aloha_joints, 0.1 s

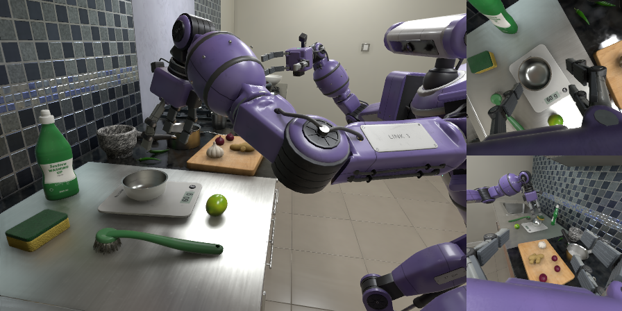R joints 37 70 45 109 -57 72 -26, 536 -302 297, 52 83 -17, 84 -54 -3, 128. L joints 108 59 -37 79 -110 100 23, 763 184 165, 38 -8 -92, -25 -97 -2, 94. Torso joints 337. Camera 453 816 382, 20 -91 -36, -98 -22 1
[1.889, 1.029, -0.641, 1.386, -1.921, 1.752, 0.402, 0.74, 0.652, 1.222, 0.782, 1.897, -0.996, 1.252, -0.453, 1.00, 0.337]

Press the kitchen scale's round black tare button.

[1.897, 1.032, -0.676, 1.463, -1.869, 1.767, 0.462, 0.42, 0.653, 1.223, 0.779, 1.898, -0.997, 1.250, -0.453, 1.00, 0.337]
